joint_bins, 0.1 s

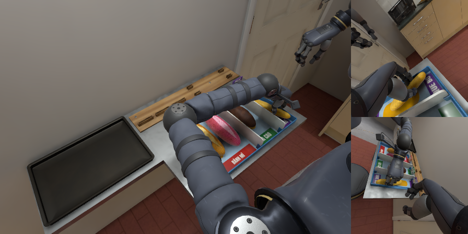R joints 94 84 -72 97 123 -88 -49, 433 -402 186, 0 0 -100, 38 93 0, 24, tips 15 27 124, 24 66 126, 7 66 125, -10 40 66, -21 39 59. L joints 84 -6 -91 89 73 -47 16, 387 -267 38, 2 -12 -99, -11 99 -12, 16, tips 18 -28 125, 21 -62 126, 4 -56 124, -10 -40 66, -21 -39 60. Torso joints 645. Base. Camera 57 349 672, 59 -29 -75, -48 -88 -4

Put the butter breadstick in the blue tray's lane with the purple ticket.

128 128 128 128 128 128 128 63 128 128 128 128 128 128 128 128 128 128 128 128 128 128 128 130 125 128 124 134 123 123 33 128 128 128 128 128 128 128 128 128 128 128 128 128 128 128 128 128 128 128
